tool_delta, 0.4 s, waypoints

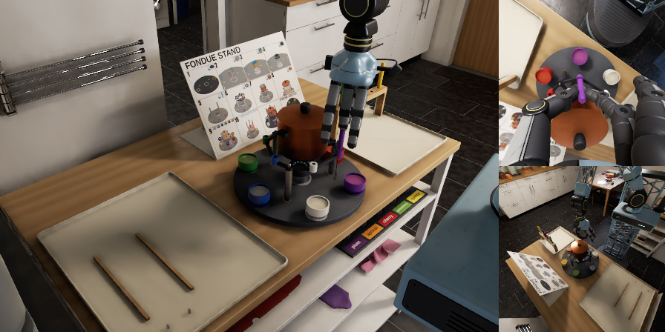R 234 507 923, -2 100 -5, -32 -5 -95, 7, tips 0 -16 175, 30 99 175, 0 14 177, -30 95 176. Camera 727, 0 57 82, 100 0 0

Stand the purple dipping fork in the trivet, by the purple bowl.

R500500506500500500493t500519491i500501500m500469484r500500500
